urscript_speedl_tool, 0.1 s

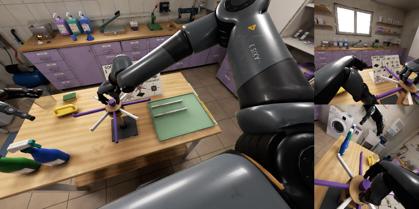R -231 431 361, 0 100 0, -99 0 12, 41, tips 17 18 124, 26 75 125, 6 75 125, -13 41 66. L -480 338 269, 63 72 30, 27 16 -95, 96, tips 17 13 122, 29 -106 123, 6 -107 125, -18 -107 121. Base. Head -20 52. Camera 716, 0 78 62, 100 0 0

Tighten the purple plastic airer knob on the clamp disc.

speedl(in_tool([-0.003, 0.002, -0.001, 0.02, -0.02, -1.19]), a=5) # right
rq_move(146) # right
set_thumb([0.000, 0.000, 0.000]) # right
set_index([0.000, 0.000, 0.000]) # right
set_middle([0.000, 0.000, 0.000]) # right
set_ring([0.000, 0.000, 0.000]) # right
speedl(in_tool([0.000, 0.000, 0.000, 0.00, 0.00, 0.00]), a=5) # left
rq_move(0) # left
set_thumb([0.000, 0.000, 0.000]) # left
set_index([0.000, 0.000, 0.000]) # left
set_middle([0.000, 0.000, 0.000]) # left
set_ring([0.000, 0.000, 0.000]) # left
set_base([0.000, 0.000, 0.00])
set_head([0.00, 0.00])
